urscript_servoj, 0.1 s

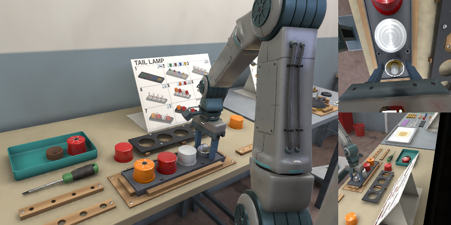R joints 30 12 6 124 -2 44 -113, 411 -161 898, 0 0 -100, 100 0 0, 62. Torso joints 431. Base. Camera -117 388 1351, 74 -55 -40, -57 -82 6
servoj([0.5323, 0.2030, 0.1106, 2.1656, -0.0264, 0.7708, -1.9713])
rq_move(112)
set_torso([0.431])
set_base([0.000, 0.000, 0.0000])

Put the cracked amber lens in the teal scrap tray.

servoj([0.5327, 0.1855, 0.1116, 2.1574, -0.0236, 0.7961, -1.9730])
set_base([0.000, 0.000, -0.0003])
